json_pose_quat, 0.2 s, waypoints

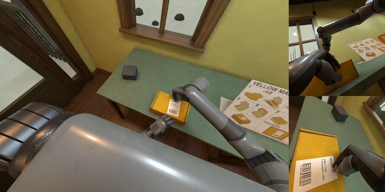R 483 -73 92, -16 -20 -97, 64 73 -26, 0, tips 15 43 123, 24 50 123, 6 50 124, -13 48 121. L 320 -74 59, 62 -58 -54, -56 16 -81, 15, tips 17 -30 124, 25 -63 125, 6 -62 124, -14 -62 120. Base. Head 21 60. Camera 114 25 685, 46 18 -87, 36 -93 0
{"right": {"position": [0.483, -0.073, 0.092], "rotation": [0.043, -0.350, -0.928, 0.121], "gripper": 0.000, "thumb": [0.015, 0.043, 0.123], "index": [0.024, 0.050, 0.123], "middle": [0.006, 0.050, 0.124], "ring": [-0.013, 0.048, 0.121]}, "left": {"position": [0.320, -0.074, 0.059], "rotation": [0.129, -0.456, 0.749, -0.463], "gripper": 0.015, "thumb": [0.017, -0.030, 0.124], "index": [0.025, -0.063, 0.125], "middle": [0.006, -0.062, 0.124], "ring": [-0.014, -0.062, 0.120]}, "base": [0.000, 0.000, 0.000], "head": [0.368, 1.050]}

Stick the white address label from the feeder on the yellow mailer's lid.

{"right": {"position": [0.460, -0.076, 0.087], "rotation": [0.058, -0.417, -0.900, 0.117], "thumb": [0.019, 0.063, 0.115], "index": [0.024, 0.044, 0.120], "middle": [0.006, 0.046, 0.122]}, "left": {"position": [0.320, -0.075, 0.059], "rotation": [0.130, -0.455, 0.749, -0.463], "gripper": 0.016, "ring": [-0.014, -0.063, 0.120]}, "base": [0.000, 0.000, -0.001]}
